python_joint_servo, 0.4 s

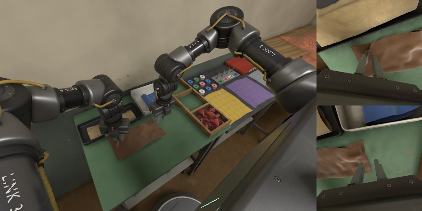R joints 102 15 -118 108 -60 4 3, 477 -110 54, 0 5 -100, -3 -100 -5, 28. L joints 98 10 -117 96 -65 5 -40, 513 101 33, 0 1 -100, -57 -82 -1, 18. Torso joints 753. Base. Camera 161 175 615, 52 -43 -74, -60 -80 5
right.servo_j([1.785, 0.257, -2.066, 1.880, -1.045, 0.073, 0.051])
right.gripper.move(0.028)
left.servo_j([1.710, 0.180, -2.040, 1.669, -1.128, 0.090, -0.702])
left.gripper.move(0.018)
torso.move(0.753)
base.move(0.000, 0.000, 0.000)

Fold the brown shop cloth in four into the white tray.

left.servo_j([1.681, 0.174, -2.054, 1.652, -1.111, 0.065, -0.720])
